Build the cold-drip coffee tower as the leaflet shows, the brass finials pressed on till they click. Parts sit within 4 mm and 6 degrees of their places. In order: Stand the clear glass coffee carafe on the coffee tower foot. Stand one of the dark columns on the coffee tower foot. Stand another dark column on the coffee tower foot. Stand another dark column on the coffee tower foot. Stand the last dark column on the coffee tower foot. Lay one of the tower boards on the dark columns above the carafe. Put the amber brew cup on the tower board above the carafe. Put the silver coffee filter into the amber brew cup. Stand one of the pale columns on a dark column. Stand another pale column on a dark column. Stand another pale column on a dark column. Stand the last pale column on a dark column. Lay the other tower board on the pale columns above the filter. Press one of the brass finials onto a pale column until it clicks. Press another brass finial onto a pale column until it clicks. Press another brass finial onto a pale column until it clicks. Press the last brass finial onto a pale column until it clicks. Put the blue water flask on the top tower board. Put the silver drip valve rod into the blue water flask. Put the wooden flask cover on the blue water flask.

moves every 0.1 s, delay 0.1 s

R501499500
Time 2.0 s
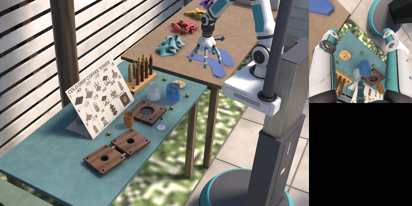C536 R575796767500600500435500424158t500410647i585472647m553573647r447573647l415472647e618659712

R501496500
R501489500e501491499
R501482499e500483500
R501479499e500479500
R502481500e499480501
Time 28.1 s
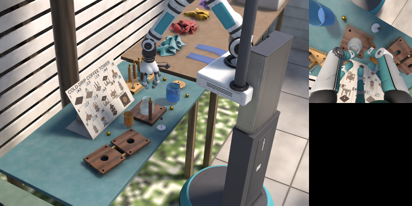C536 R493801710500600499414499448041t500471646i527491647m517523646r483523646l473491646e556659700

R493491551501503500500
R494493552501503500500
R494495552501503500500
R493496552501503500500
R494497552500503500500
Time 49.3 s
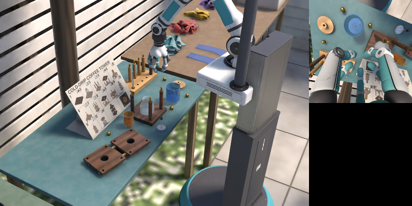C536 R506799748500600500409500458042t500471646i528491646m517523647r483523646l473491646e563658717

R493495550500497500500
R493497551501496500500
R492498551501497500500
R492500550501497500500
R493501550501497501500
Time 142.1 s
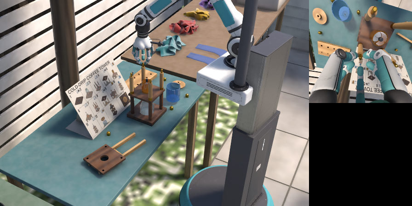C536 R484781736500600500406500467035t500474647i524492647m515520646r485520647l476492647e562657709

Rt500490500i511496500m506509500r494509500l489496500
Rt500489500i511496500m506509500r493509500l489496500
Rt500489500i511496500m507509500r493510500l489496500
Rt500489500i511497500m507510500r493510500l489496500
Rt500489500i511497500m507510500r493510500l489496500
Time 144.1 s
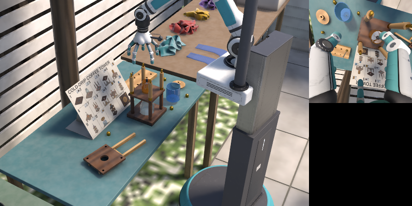C536 R485774735500600500406500467152t500416647i580474647m549568647r451568647l420474647e565655707

Rt500493496i510497495m506508495r494509495l490496495 B488521500
Rt500490495i510497495m506507495r494508495l491497495 B485526500
Rt500492495i507498496 B482531500
Rt500496498m502503498r498503498 B480535500
Rt500499499 B478538500
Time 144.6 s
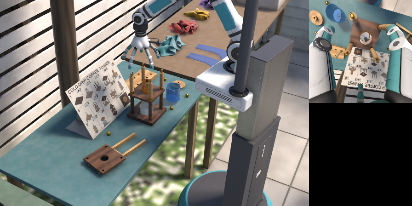C536 R482774721500600500406500467158t500400641i594469642m558580641r441580641l406470641e562654693

B476541500
B474544500
B474545500
B474545500
B474545500
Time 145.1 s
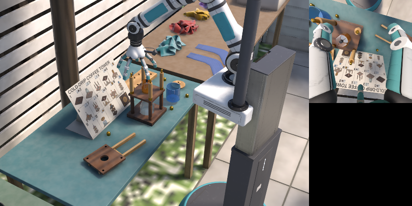C536 R477774694500600500406500467158t500399640i596469641m559581640r441581641l405469641e557655666

B475544500
B476541500
B478538499
B480535499
B483531500
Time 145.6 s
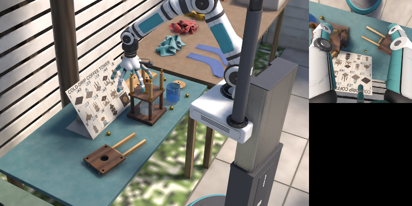C536 R472774668500600500406500467158t500399640i596469641m559581640r441581641l405469641e552655640

B485526500
B488520500
B492514500
B495508500
hold
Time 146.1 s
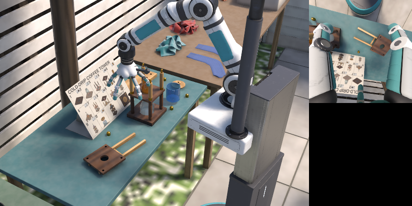C536 R469774653500600500406500467158t500399640i596469641m559581640r441581641l405469641e549655625

hold
hold
hold
hold
hold
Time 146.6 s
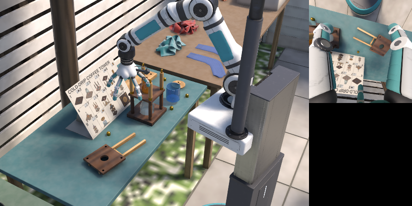C536 R469774653500600500406500467158t500399640i596469641m559581640r441581641l405469641e549655624

hold
R500495498500499500500
R497493495500498500500
R492501488500496500500
R488513482500494500500
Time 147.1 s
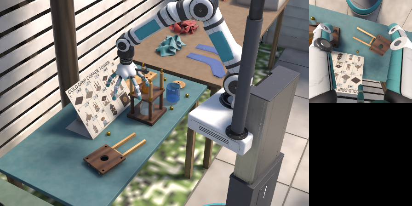C536 R468772651500600500406500466158t500399640i596469641m559581640r441581641l405469641e549654624

R483525477500492500500
R481532475500491501500
R482536474500491501500
R482537475500492501500
R483539476499492500500
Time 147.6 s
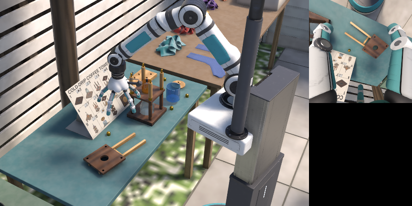C536 R458787639500600501412500452158t500399640i596469641m559581640r441581641l405469641e537662621

R483539477499492500500
R483539477500492501500
R484540478500492501500
R485541478500493501500
R485541479500493501500
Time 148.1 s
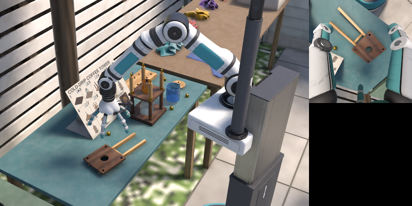C536 R447809626501600500421501439158t500399640i596469641m559581640r441581641l405469641e521677617

R486541480500493501500
R487541481499493501500
R489540484499494501500
R490538486500496501500
R494532491500497501500
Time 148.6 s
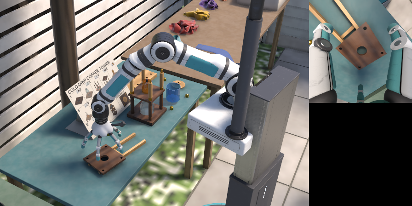C536 R439833615501600500429500429158t500399640i596469641m559581640r441581641l405469641e509696613

R498525495
R500516498
R501509500
R502504501
hold
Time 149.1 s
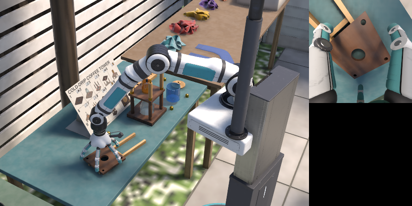C536 R437846612500600500431500427158t500399640i596469641m559581640r441581641l405469641e505708611

R501498500
hold
hold
hold
R501503500
R501508500
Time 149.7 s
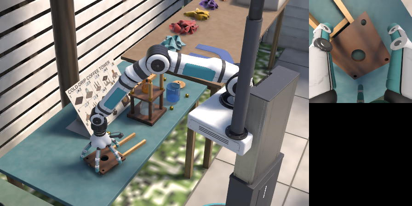C536 R437846612500600500431500427158t500399640i596469641m559581640r441581641l405469641e505708611

R502511500
R502511500
R502508500
R501504500
hold
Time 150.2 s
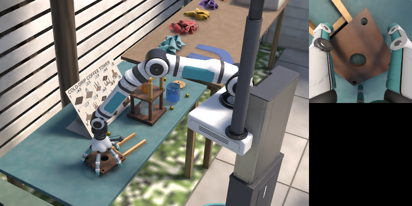C536 R437852612500600500431500427158t500399640i596469641m559581640r441581641l405469641e504712611

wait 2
Rt500504503i495501503m498498502r503496503l505501503
Rt500508505i492503505m496495504r505493505l508502505
Rt500510506i490503506m494492506r507491506l511503506
Rt500511504i489504504m494491505r507490504l511504504
Rt500500499i489504502m493491503r507490502l511504502
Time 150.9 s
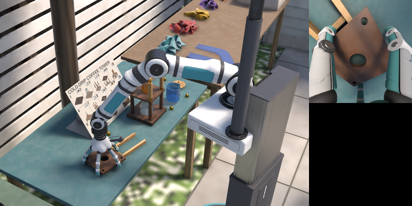C536 R437852612500600500431500427158t500406645i589471645m555577644r445575645l412471645e504713611

Rt500495497i490503500m494491501r499501499l510504500
R501499500t500499500i498501502m498497502r501497502l501500501
Rt500508504i492502504m497495503r505492504l508502504
Rt500512504i483506505m490486505r512483505l517505505
Rt500513504i479506505m488483505r512483505l520507505
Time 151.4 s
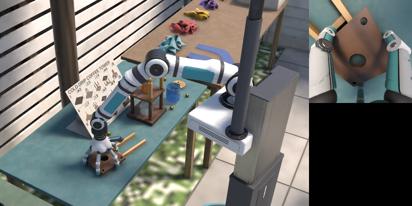C536 R437852612500600500431500427158t500406644i582473647m550570647r449571647l418473647e504713611

Rm490484504l519506504
Rm492485504r508484504
Rm493485504
Rr506484503
Rm494484503
R502495500
R502487500
R502473502
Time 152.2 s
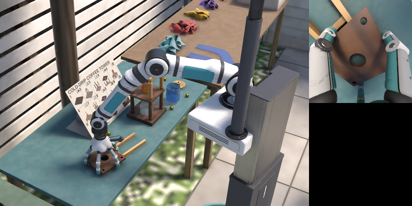C536 R437851612500600500431500427157t500406644i581474647m547568648r452569648l419474647e504712611

R503459505m495485503r505484503
R506451510500499500500
R510449517m496484503r504483503
R513451523500499500500
R514454528500498500500
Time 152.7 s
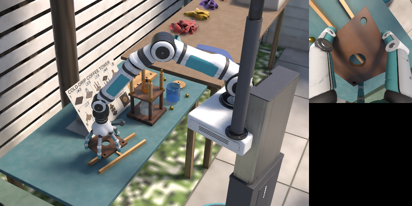C536 R440828618499600500432499427157t500406644i581474647m548568648r452568648l419474647e510694614

R516457531500498499500
R518459533501498499500
R519462535501498500500m497484503r503483503l519506504
R520464537500498500500
R520465539500497499500
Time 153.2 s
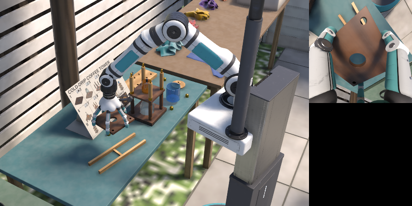C536 R449806636499600500435499424157t500406644i581473647m548568648r452568648l419473647e523676621

R521467540500497499500t500514505i480505504m498484503r502483503
R522469540500498499500
R522470541500498500500
R522471542501498500500
R522473543501497500500
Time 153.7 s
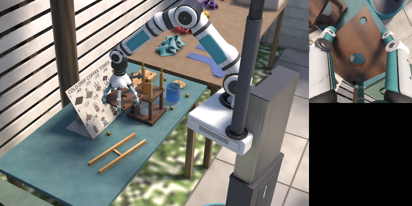C536 R460789659499600499439499421158t500406644i581473647m548567648r452568648l419473647e536665629

R522475543500497499500i481506504m499485503r501483503
R524477544500498499500
R524478545501498500500
R524480546501497500500
R524483546500497500500
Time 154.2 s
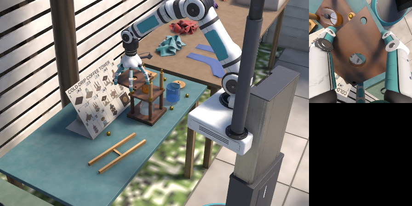C536 R473776683499600500443500418158t500406644i581473647m548568648r452568648l419473647e546660637

R525487547500497500500t501515505i480505504m500485502r500483503
R525493547501497499500
R524500544501498499500
R519508536500498500500
R513517524
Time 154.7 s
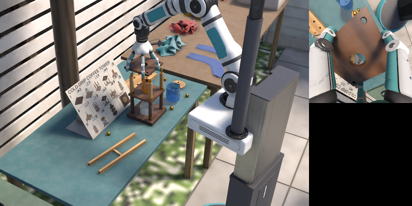C536 R486773708500600500448500415158t500406644i581473647m548567648r451568648l419473647e551661646

R508519512
R503514504
R501507500
R502502499501500500500
hold
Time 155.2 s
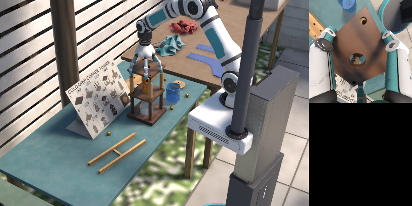C536 R488781713500600500448500414158t500406644i581473647m548567648r451568648l419473647e550665651

R501498500
Rt501516505i481505504m501485502r499484502l519506504
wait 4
R501499499
R501501497
R502502497500499500500
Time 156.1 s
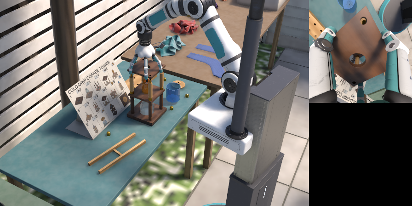C536 R488781713500600500448500414158t500406644i581473647m548567648r451568648l419473647e549665651

R502501499
R501502500
R501503500
R502504499
R502504499t501517506i480504504m501486503r499484503l519505504
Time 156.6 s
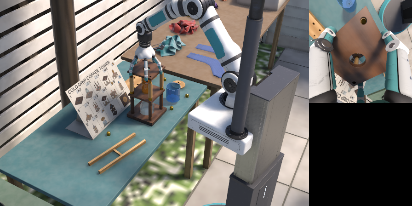C536 R488783713500600500449500414158t500406644i581473647m548567648r451568648l419473647e549666652

R501504500
R501504500
R501504500
R502504500t501517505i481503504
R502504500
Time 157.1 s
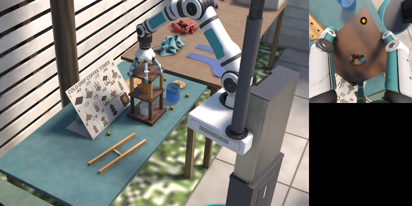C536 R488786712500600500449500414158t500406644i581473647m548568648r451568648l419473647e548667652

R501505500
R501505500
R501503500
R502501499
hold
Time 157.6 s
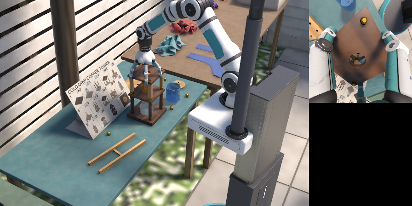C536 R488789713500600500449500414158t500406644i581473647m548568648r451568648l419473647e547668653

R501499500
hold
Rt501511504i486502503m498492502r502490502l513503503
Rt500503501i496501501m500497500r500497500l504501501
Rt500499500i501500500m501500500r499500500l499500500
Rm501500500r499500500
Rt500500501i500500501m501500501r499500501l500500501
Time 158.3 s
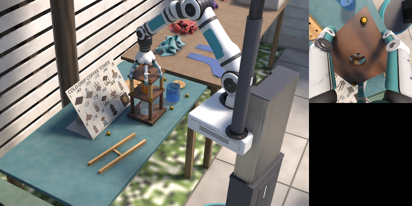C536 R488790712500600500449500414158t500404643i583473647m549570648r451570647l417473647e547668653

Rt500500501i500500501m501500501r499500501l500500501
Rt500498499i502499500m502502499r497502500l498499500
Rt500496497i507498496m506507495r494506496l493498496
Ri509497495m507509494r494508495l492498495
Rt500500499i507498496m506506496l493498496
Rm503503498
Rt500502501r499501499
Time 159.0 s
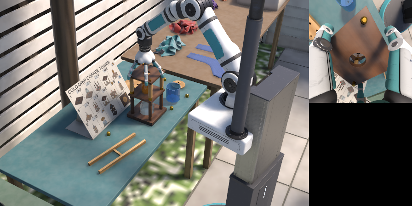C536 R488790712500600500449500414158t500400641i591470643m556578643r444578644l409470643e547668653

hold
Rt500501501
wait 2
R502491500
R502481500
R501474500
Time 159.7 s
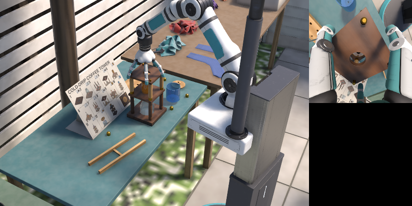C536 R488787713500600500449500414158t500402643i592470643m557578643r443579643l408470643e548667653

R501472499t500504501i498501501m499498501r501498501l502501501
R501477499t500507503i494502503m497495503r503495503l505502503
R502486500t500509504i491503504m495493504r505493504l508503504
Rt500510503i490503503m493491503r506491503l510503503
R501498500i491503501m494491501r506491501l510503501
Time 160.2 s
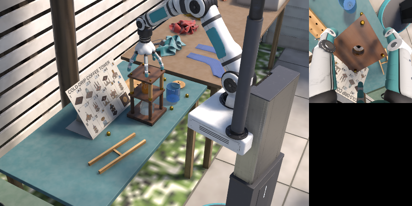C536 R488776712500600500449500414158t500410646i586472646m553573646r447573646l414472646e551663649

Rt500504500i491503500m494492500r506492500l509503500
Rt500502500i491503500m495493500r506493500l509503500
Rt500504500i491503500m494492500r506492500l509503500 B500501500
Rt500507500i490503500m494492500r506492500l510503500 B499508500
Rt500509500i490503500m493491500r506491500l510503500 B498518500
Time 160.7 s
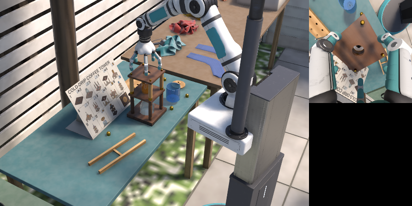C536 R488776712500600500449500414136t500419647i571477646m543559647r457560647l429477646e551663649

Rt500510499i490504500m493491500r506491500l511504500 B497523500
Rt500509499i489504500m493491500r507491500l511504500 B497519500
Rt500509500i489504500m493491500r507491500l511504500
Rt500509500i489503500m493491500r507491500l511503500
Rt500509500i489503500m493491500r507491500l511503500
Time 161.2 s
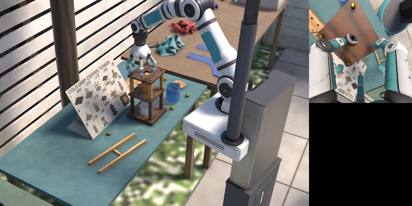C536 R482776704500600501449501414103t500434647i555482646m533546647r467546647l446482646e546663642

Rt500509500i489503500m494491500r507490500l511503500
Rt500509500i489504500m494490500r507490500l511504500
Rt500510500i489504500m493490500r507490500l511504500
Rt500510500i489504500m493490500r507491500l511504500
Rt500511500i489504500m493491500r506491500l511504500
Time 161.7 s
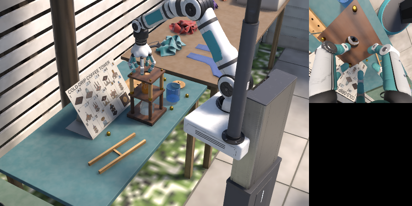C536 R483776705500600500449500414070t500450646i538488646m523532647r477532647l462488647e546663642

Rt500511500i496501500m497496500r503496500l505502500
Rt500511500i495501500m498497500r502496500l504501500
Rt500511500i497501500r501498500
Rt500501500i496501499m497496499r503496499l504501499
Rt500500501i500501500m499499500r501500500l501500500
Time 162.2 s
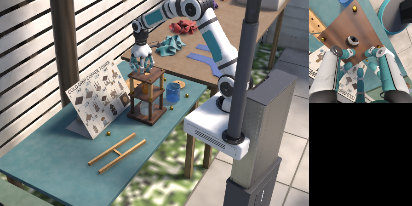C536 R483776705500600500449500414047t500467647i529490647m518525647r482525647l471490647e546663642

R502498500t500503500i498501500m499498500r501499500l502501500
R506494500499503501500t500506499i497501500m499499500r501498500l503501500
R512491501499506501500t500506499r501498500
R520491502498511501500t500503499i497501499m497497499r502497499l503501499
R526492503497515502500t500505498i492502497m494492496r505493496l508503497
R529496503497517503500t500502500i500500501m500500501r500500501l500500501
